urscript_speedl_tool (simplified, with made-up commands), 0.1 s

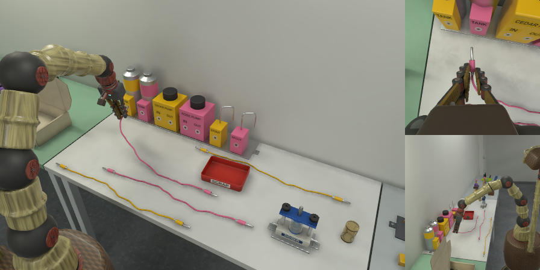R -352 816 1164, 7 96 28, 96 1 -27, 12. Base. Camera 954, 0 63 78, 100 0 0

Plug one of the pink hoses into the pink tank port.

speedl(in_tool([0.035, -0.008, 0.141, -0.14, -0.46, 0.48]), a=5)
rq_move(255)
set_base([0.000, 0.000, 0.00])
